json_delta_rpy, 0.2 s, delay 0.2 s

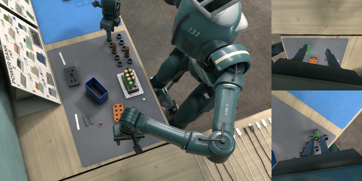R 339 -262 70, -1 -1 -100, -71 -71 1, 21. L 457 296 137, 0 1 -100, 98 -22 0, 62. Base. Camera 662 723 1432, -21 -42 -88, -93 35 6

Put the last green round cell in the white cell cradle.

{"right": {"position": {"x": -0.2, "y": 0.1, "z": 5.8}, "grip": 0.08}}
